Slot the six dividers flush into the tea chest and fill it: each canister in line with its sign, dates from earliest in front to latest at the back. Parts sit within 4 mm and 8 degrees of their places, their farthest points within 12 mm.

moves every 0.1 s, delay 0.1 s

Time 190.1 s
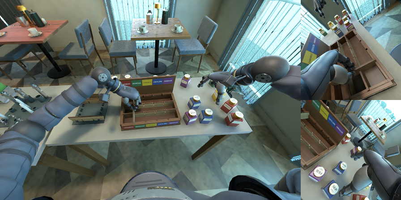C550 R568595337500600500464500593096t515489623i523606624m506605625r490540566l479539559e636555261 L478621336501600490401500489000t515461623i524447626m506447624r490457556l478459551e398591289 E495551

L499504500
hold
hold
hold
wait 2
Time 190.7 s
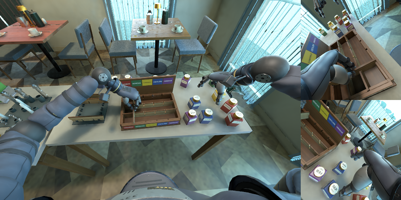C550 R568595337500600500464500593096t515489623i523606624m506606625r490540566l479539559e636555261 L478622337501600490401500489000t515460623i524447626m506447624r490457556l478459551e398591289 E495551

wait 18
L499501500
L499500500t505468483i494519491m499515492
Lt501488496i498507498m500505498
Lt500501500i499499500m501500500
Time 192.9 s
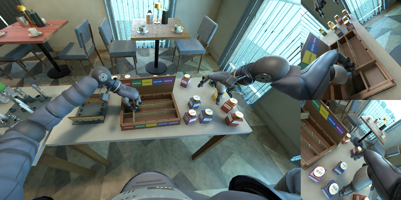C550 R568595337500600500464500593096t515489623i523606624m506606625r490540566l479539559e636555261 L478621336501600490401500489000t515461623i525447626m505447625r490457556l478459551e398591289 E495551

Lt500502500i499498500m501498500
Lt500503499i500497499m500497499
L500500500t500504499i500497499m500496499
Lt500505500i500493499m500494500r500501502l500500503
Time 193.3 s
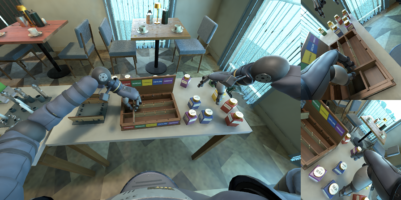C550 R568595337500600500464500593096t515489623i523606624m506606625r490540566l479539559e636555261 L478622336501599490401500489007t515464623i525443626m506443624r490457556l478459551e398591289 E495551

Lt500503501i499494500m500496501r500502506l500501503
Li499497500r500501504l501502506
Lr500501503l500501503
Lr500500502
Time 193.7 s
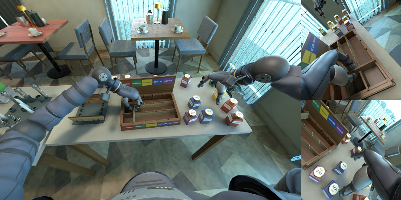C550 R568595337500600500464500593096t515489623i523606624m506606625r490540566l479539559e636555261 L478621336501599490401500489014t515467624i524438625m506439625r490459561l478460556e398591289 E495551

L499499503503500500500l500500502
L499499507506500501500r500500502
L499499508507500501500r500500502
L499499508506500500500r500500502l501500502
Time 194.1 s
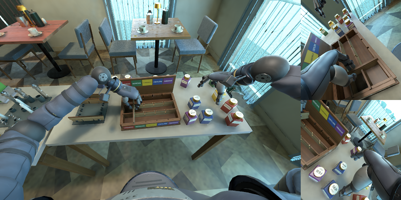C550 R568595337500600500464500593096t515489623i523606624m506606625r490540566l479539559e636555261 L478621339500600497401500489014t515467624i524438625m506439625r490459563l478460558e398591289 E495551

L499499505504500500500r500500502
hold
Lr500501501
Lt500497500i500504500m500504500
Lt500496500i500505500m500505500
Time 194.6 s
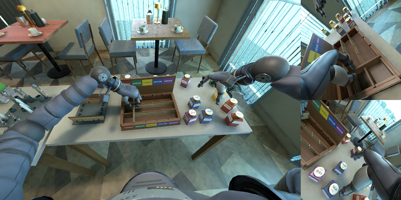C550 R568595337500600500464500593096t515489623i523606624m506605625r490540566l479539559e636555261 L478621340500600500401500489014t515467624i524439625m506439625r490460566l479460559e397591289 E495551

Li500505500m500505500
Lt500497500i500505500m500505500
Lt500497500i500505500m500505500
Lt500497501m500501500
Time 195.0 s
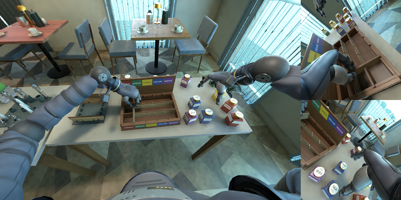C550 R568595337500600500464500593096t515489623i523606624m506606625r490540566l479539559e636555261 L478621340500600500401500489004t515463624i524444626m506444626r490460566l479460559e397591289 E495551

Lt500500499i500502499m500502499
Lt502483493i498509496m499509495r500500499l500500499
Lt504467483i496517492m498517490r500500497l500500497
Lt506459474i494523488m498522486
